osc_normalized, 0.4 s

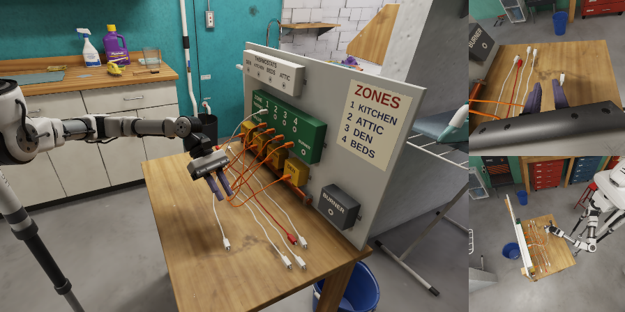R 690 -100 123, 20 -73 -66, -96 -27 1, 22. Base. Camera 494 -615 585, 34 78 -52, 91 -40 0

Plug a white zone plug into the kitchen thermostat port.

[-0.128, -0.212, -0.336, -0.003, -0.003, -0.354, 0.60, 0.000, 0.000, 0.000]
